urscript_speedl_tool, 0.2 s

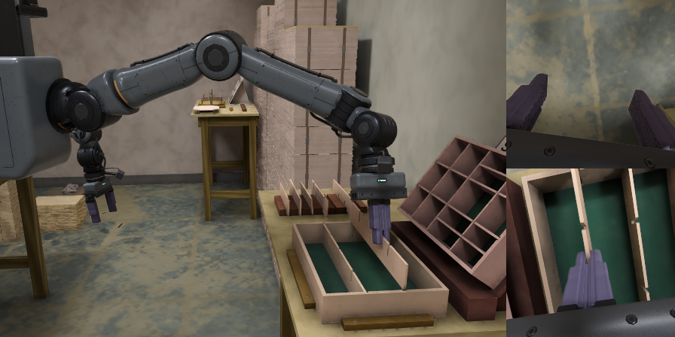R 241 345 767, 3 93 -36, -100 0 -8, 3. L -523 544 1429, 14 99 -2, -23 1 -97, 94. Base. Camera 1291, 0 26 97, 100 1 0

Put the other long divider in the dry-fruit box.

speedl(in_tool([-0.007, 0.000, 0.018, 0.00, 0.00, 0.00]), a=5) # right
rq_move(255) # right
speedl(in_tool([0.000, 0.000, 0.000, 0.00, 0.00, 0.00]), a=5) # left
rq_move(0) # left
set_base([0.000, 0.000, 0.00])
